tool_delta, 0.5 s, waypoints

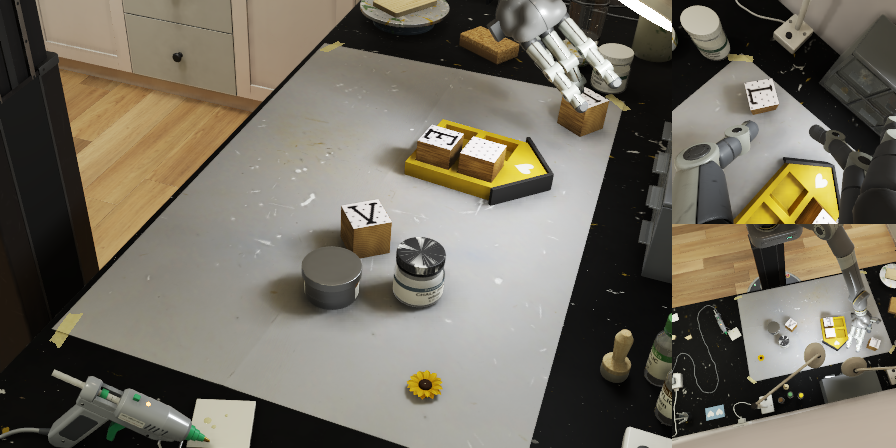R 382 653 1262, 56 83 0, 25 -17 -95, 69, tips 0 -47 176, 30 125 157, 0 45 178, -30 125 157. Base. Camera 782, 1 61 79, 100 -2 0

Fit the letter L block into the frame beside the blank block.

R557465546521509471501t500500500i500500500m500500500r500501500 B500500500
